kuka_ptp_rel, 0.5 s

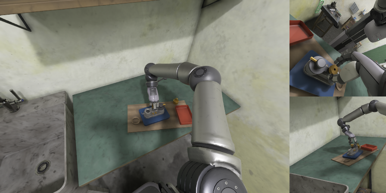R joints 111 46 39 70 -42 -95 -149, 450 -296 108, 1 0 -100, -92 40 -1, 34, tips 13 15 105, 20 62 106, 5 62 105, -8 35 49. Torso joints 774. Base. Head -30 48. Camera 120 -41 645, 58 -33 -74, -50 -87 0

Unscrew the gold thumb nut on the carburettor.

PTP_REL {A1 17.54, A2 21.43, A3 -9.73, A4 21.29, A5 -0.64, A6 33.97, A7 53.48}
GRIP(34.8)
SET_ring({ring_x 0.1, ring_y -0.9, ring_z 4.3})
